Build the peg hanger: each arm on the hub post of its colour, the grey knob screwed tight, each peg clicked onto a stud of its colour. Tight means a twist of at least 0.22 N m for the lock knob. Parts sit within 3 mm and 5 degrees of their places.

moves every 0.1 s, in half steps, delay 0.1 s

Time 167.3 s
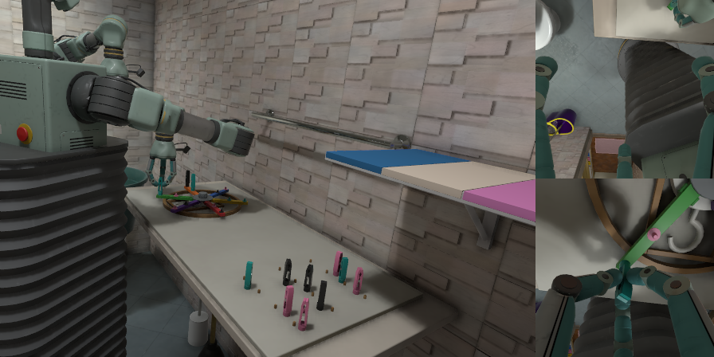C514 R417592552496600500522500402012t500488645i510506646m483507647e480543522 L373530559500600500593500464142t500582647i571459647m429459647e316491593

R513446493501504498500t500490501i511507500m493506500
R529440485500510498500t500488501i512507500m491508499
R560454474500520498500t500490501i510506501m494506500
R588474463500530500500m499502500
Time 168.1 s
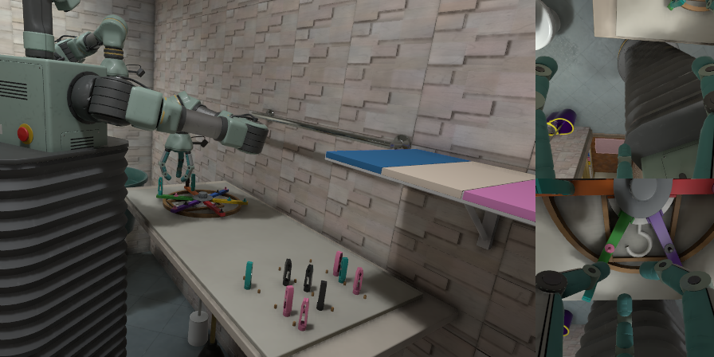C514 R437583543497600500499500400038t500473647i523513646m476514646e495536499 L373530559500600500593500464142t500582647i571459647m429459647e316491593

R620500418500550498500
R617500413500552498500
R611500404500552498500
R606500399498552499500
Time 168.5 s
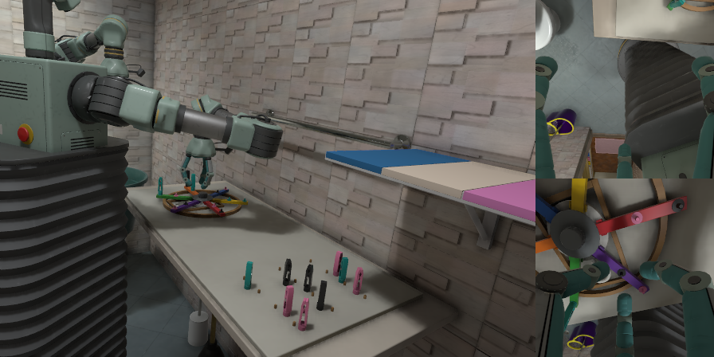C514 R454583533497600500475499403038t500473647i523513646m476513646e500534479 L373530558500600500593500464142t500582647i571459647m429459647e316491593

R600500392498552499500
R595500387498554499500
R587500383500554498500
R582498378500554498500
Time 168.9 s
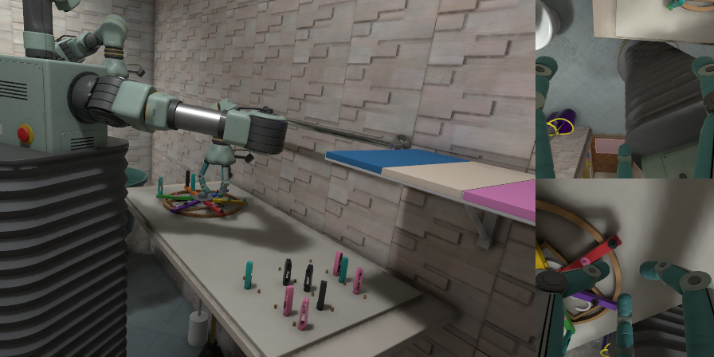C514 R473584514497600500445499417038t500473647i523513646m476513646e499522445 L373530558500600500593500464142t500582647i571459647m429459647e316491593

R575498373500554498500
R570498368498556499500
R560500364498556499500
R556500361500554498500
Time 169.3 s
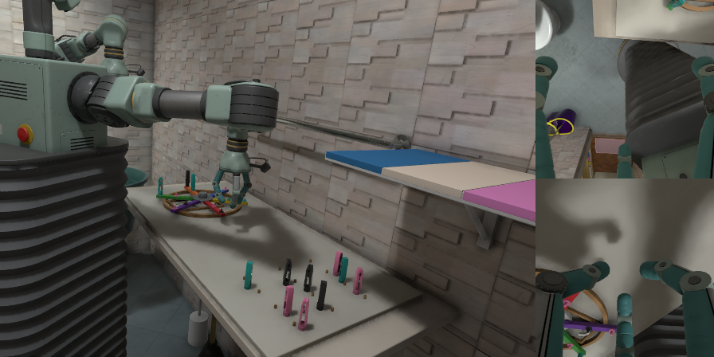C514 R485584494498600500423499437038t500473647i523513646m476513646e490507423 L373530558500600500593500464142t500582647i571459647m429459647e316491593

R549500359500554498500e416442397
R545500358500552498500
R538500357500552498500
R531500355500552498500
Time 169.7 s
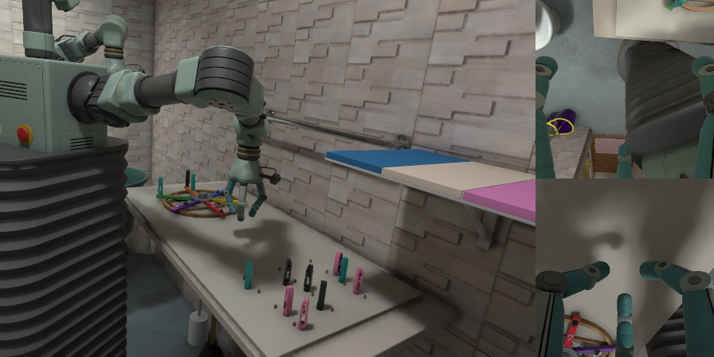C514 R493585475499600500409499459038t500473647i523513646m476513646e479499411 L373530558500600500593500464142t500582647i571459647m429459647e316491593

R525500354500552498500
R521500353500552498500e413482434
R517500354498550499500e416490442
R513500357498548500500
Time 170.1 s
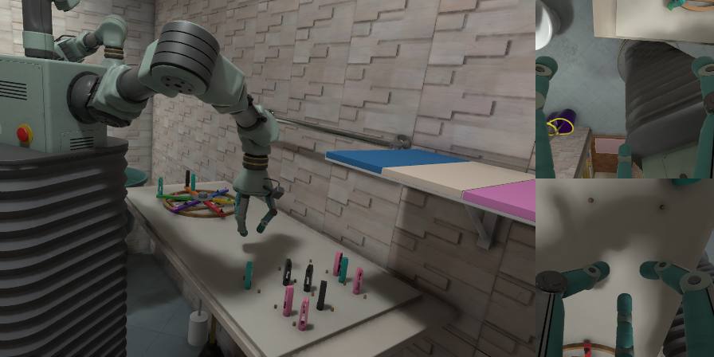C514 R498585452500600500401500487038t500473647i523513646m476513646e465494398 L373530558500600500593500464142t500582647i571459647m429459647e316491593

R510502370500542500500
R506504388500536500500
R502514419500526498500
R499522451
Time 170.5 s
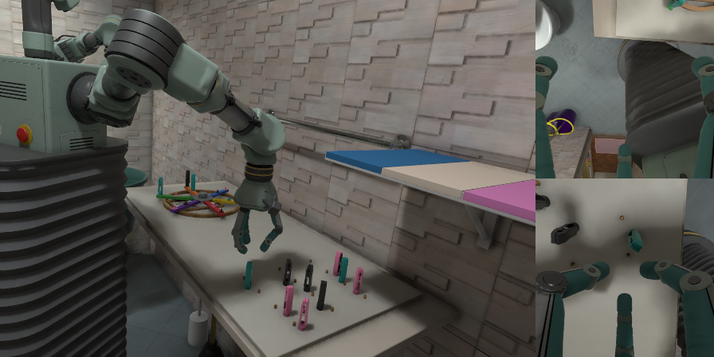C514 R500586430500600501401500511038t500473647i523513646m476513646e453493391 L373530558500600500593500464142t500582647i571459647m429459647e316491593

R499520478
R500512490
hold
hold
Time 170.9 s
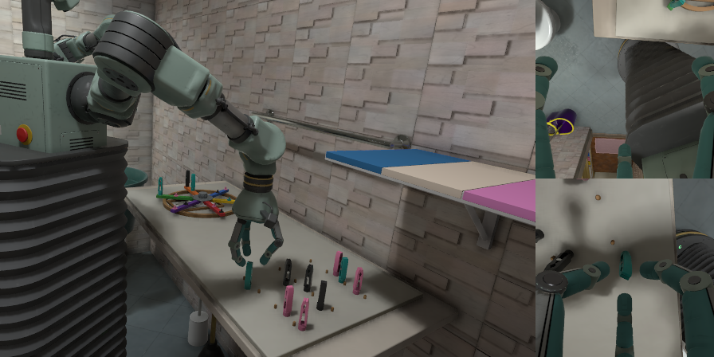C514 R501589424500600500402500518038t500473647i523513646m476513646e451495389 L373530559500600500593500464142t500582647i571459647m429459647e316491593

R498498500500500500500
hold
R496510501500502500500t500506500i496498500m504498500
R496532501500504500500
R496544501t500506500m504498500e516534498
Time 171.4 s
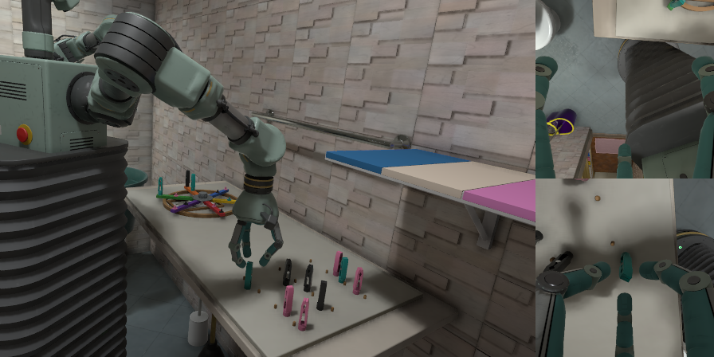C514 R501591424500600500402500518032t500477647i521512646m479512646e451496389 L373530559500600500593500464142t500582647i571459647m429459647e316491593

R498538499t500506500i496498500m504498500
R498522499t500506500i496498500m504498500
Rt500506500i496498500m504498500
Rt500506500i496498500m504498500
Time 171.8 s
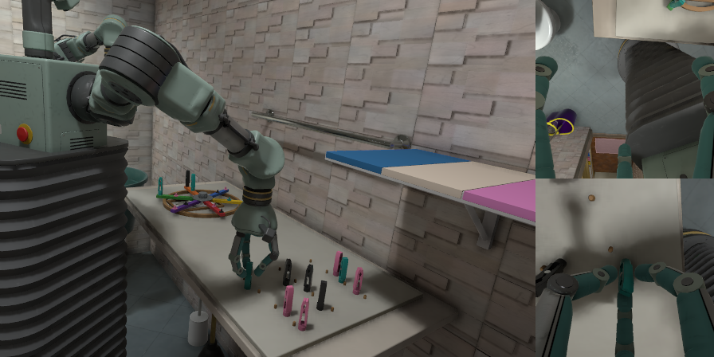C514 R501597424500600500402500519021t500484647i517510646m483510646e453500389 L373530558500600500593500464142t500582647i571459647m429459647e316491593

Rt500506500i496498500m504498500
R498486500t500506500i496497500m504498500
R498468500t500506500i496497500m504497500
R495454514500494500500t500502499i499499499m501499499
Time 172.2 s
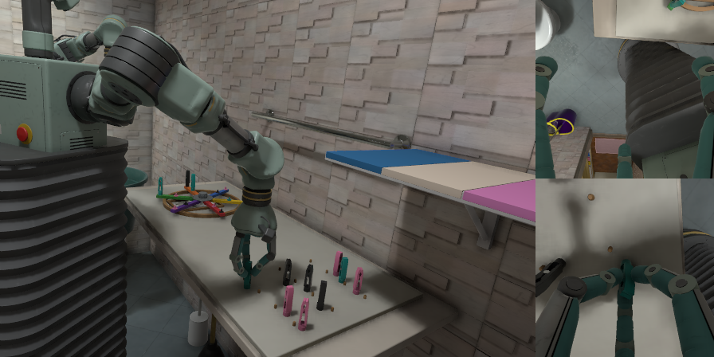C514 R501595425500600500402500519012t500490648i514508647m486508647e453499389 L373530559500600500593500464142t500582647i571459647m429459647e316491593

R490452535500486500500t500507496i492495495m508495495
R485462567500472500500t500512492i484491490m516491490
R480474599500460500500t500516490i480489487m520489487
R476484623500450500500t500514491e563496541
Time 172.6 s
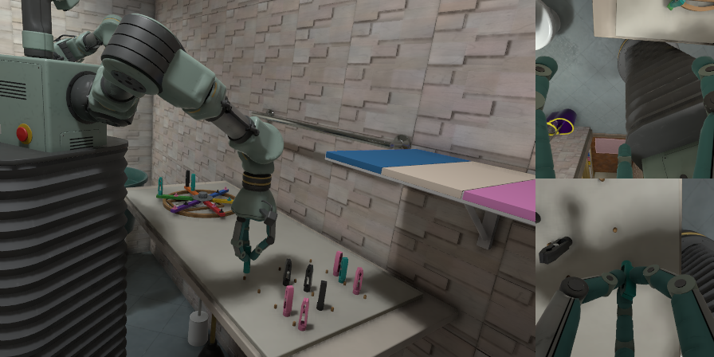C514 R499589431500600500401500511008t500493646i512507646m488507646e453495390 L373530558500600500593500464142t500582647i571459647m429459647e316491593

R473488638498446500500t500513492e580506553
R470490643498444500500m518490489e588514561
R471490645500442500500t500512493e592518569
R469490645500442500500e597526578
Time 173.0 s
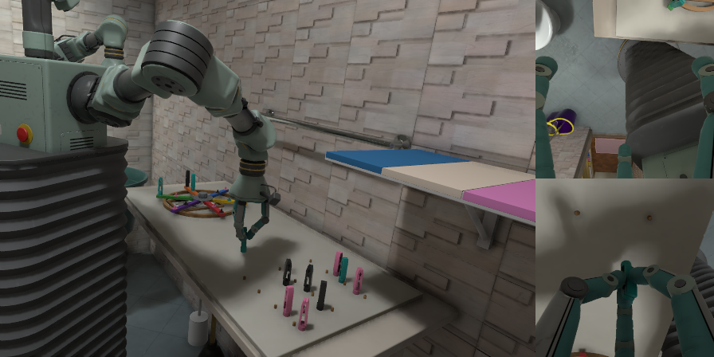C514 R495588455500600499403500477007t500493645i512507645m488507645e468496400 L373530559500600500593500464142t500582647i571459647m429459647e316491593

R469490645500440500500e599534590
R469490645500442500500e597542596
R471490645500442502500e595556605
R471490645500442502500
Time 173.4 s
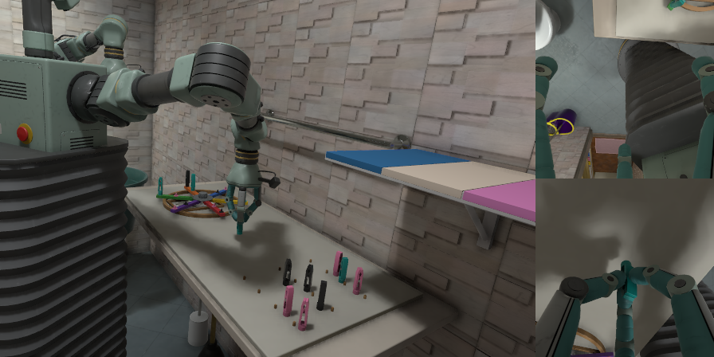C514 R491587478500600498415499447007t500493645i512507645m488507645e483501415 L373530559500600500593500464142t500582647i571459647m429459647e316491593

R471490645500442502500
R471490645500442500500i480490488m519491488
R469490645500442500500
R469490645500442500500
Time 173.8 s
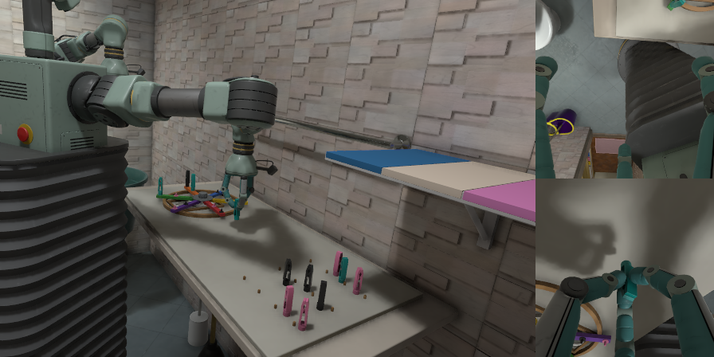C514 R487585502500600498436498423007t500493645i512507645m488507645e496515434 L373530559500600500593500464142t500582647i571459647m429459647e316491593

R469490645500442502500
R469490645499442502500
R469488645499442502500e515564667
R471488645498442500500e504544665
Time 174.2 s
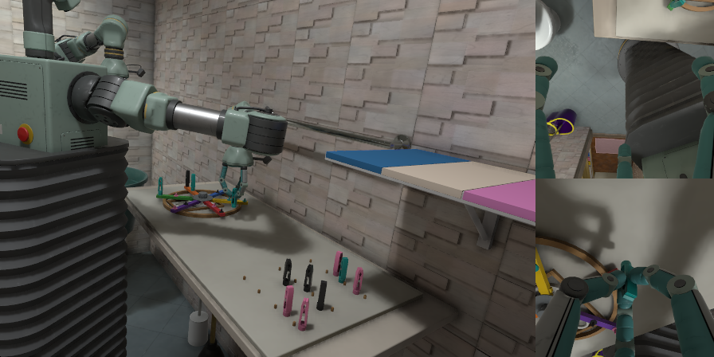C514 R483585522500600497460497408007t500493645i512507645m488507645e501527453 L373530559500600500593500464142t500582647i571459647m429459647e316491593

R471488645500442500500
R472490634500446500500
R475492619500450500500
R480500591500462500500
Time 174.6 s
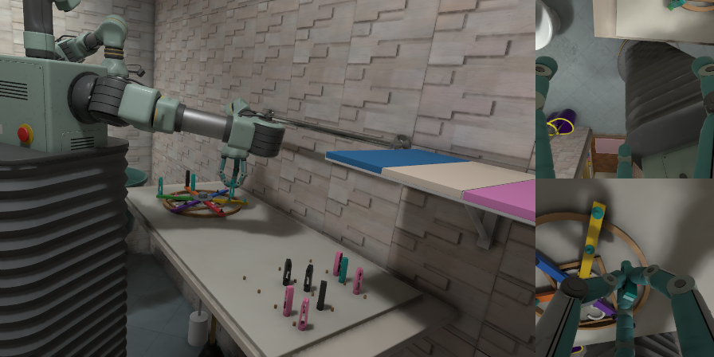C514 R478583547500600496493496400007t500493645i512507645m488507645e500533483 L373530559500600500593500464142t500582647i571459647m429459647e316491593

R486514561502474500500
R491520531
R495518512i480491488m520492489
hold
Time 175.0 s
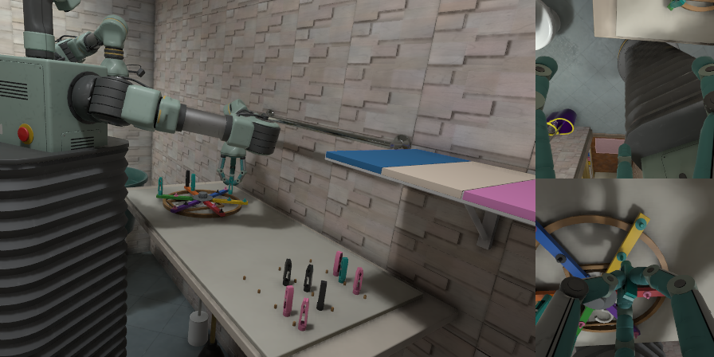C514 R477586555500600496505496400007t500493645i512507645m488507645e498534490 L373530559500600500593500464142t500582647i571459647m429459647e316491593

hold
hold
hold
hold
R495500503496498501500
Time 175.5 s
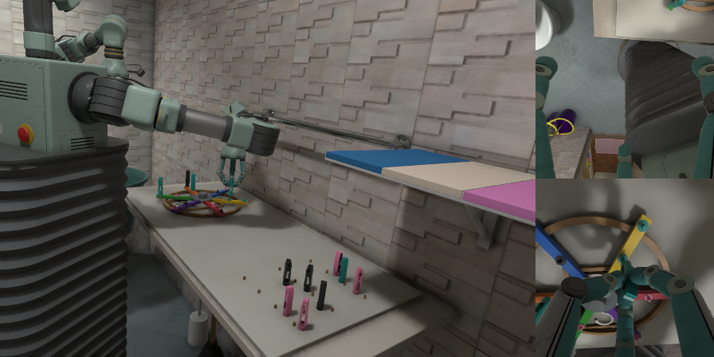C514 R477587555500600497505497400007t500493645i512507645m488508646e498534490 L373530559500600500593500464142t500582647i571459647m429459647e316491593

R494502508494496501500t500511494i479491487m520491488
R494504508494496501500
R495506505
R496510501
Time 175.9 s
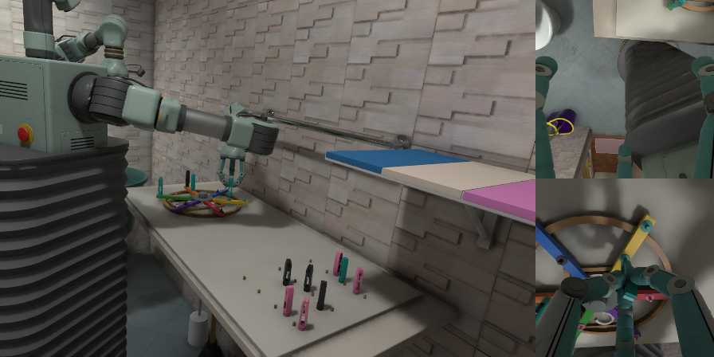C514 R476588556499600494507494400007t500493645i512507645m488507646e497535493 L373530559500600500593500464142t500582647i571459647m429459647e316491593

R498512499
R498514499
R498516499
R498520500
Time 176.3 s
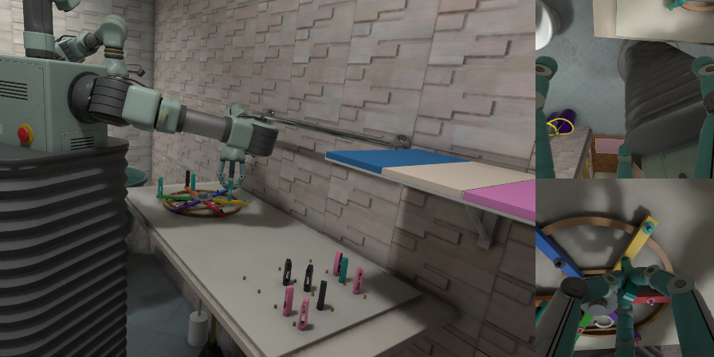C514 R476590556499600494507494400007t500493645i512507645m488507646e497535493 L373530558500600500593500464142t500582647i571459647m429459647e316491593

R498526499
R498524499i479492488m520492488
hold
Rt500513492i482489489m518489489
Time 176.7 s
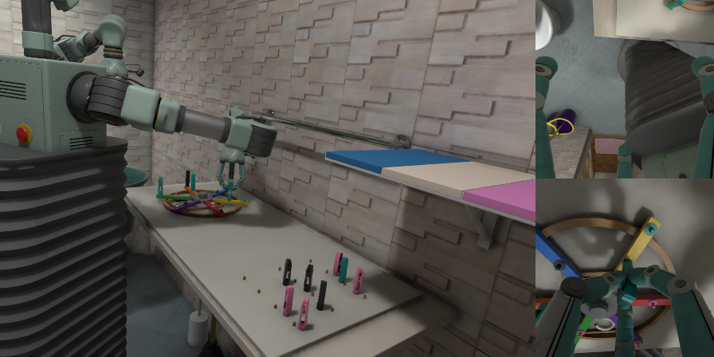C514 R476591557500600494507494400007t500493645i512507645m488507645e497536493 L373530558500600500593500464142t500582647i571459647m429459647e316491593

hold
hold
hold
R498518492t500517490i477487485m524488485
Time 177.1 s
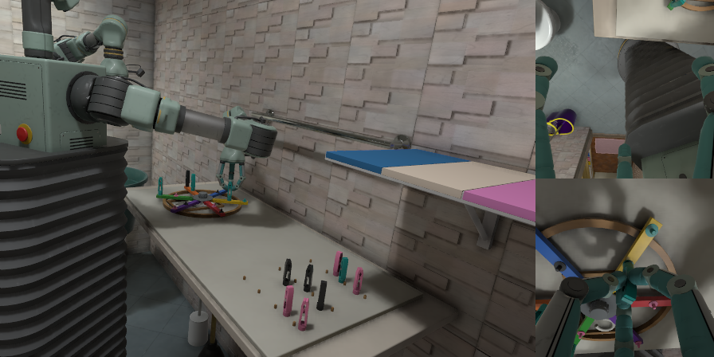C514 R476591557500600494507494400006t500494644i512506644m488506645e497537493 L373530559500600500593500464142t500582647i571459647m429459647e316491593

R500520490t500517489i476486483m525487483
R500524490t500518489
R500528490
hold
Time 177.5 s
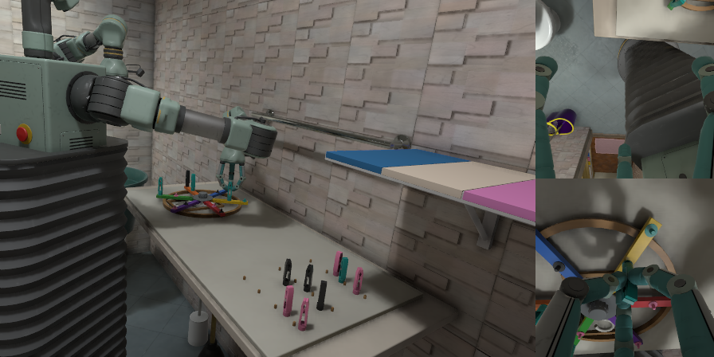C514 R476591557500600495507495400005t500495644i512506644m488505644e497537493 L373530558500600500593500464142t500582647i571459647m429459647e316491593

hold
R499520494
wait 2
Rt500513492i481490488m519490488
R499518494t500504498i493496497m507496497
R499516494t500499500i501500500m499500500
R498512492t500498500i501501500m498501500
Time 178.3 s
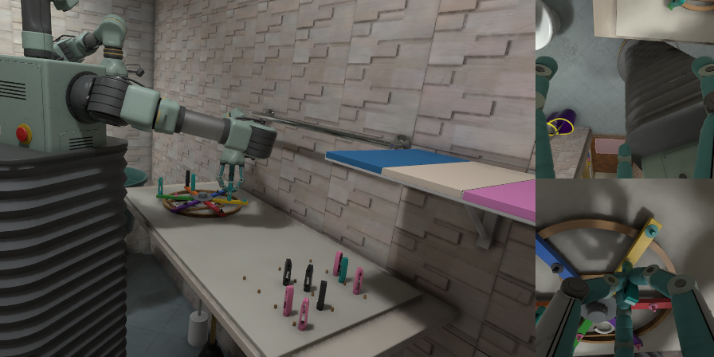C514 R476593557500600495507495400006t500495644i512506645m487505645e497538493 L373530558500600500593500464142t500582647i571459647m429459647e316491593

R498492492t500496500i502502500m498503500
R498464492t500496500i503503500m497503500
R501434485500506500500t500482502i512508501m489509501
R505416476500514498500t500483502m489509501
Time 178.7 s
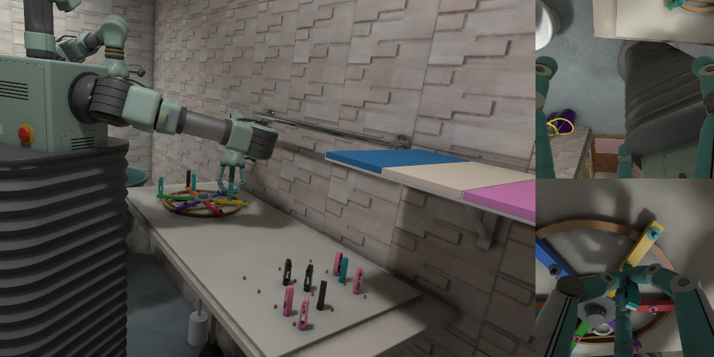C514 R476593556499600494507494400012t500491644i515507645m484507645e497537492 L373530559500600500593500464142t500582647i571459647m429459647e316491593

R515424449500536498500t500486502i507505502m493506502
R526444420499556496500i501501501m499501501
R538470392499576494500i499500501
R544486374499588494500t500499500
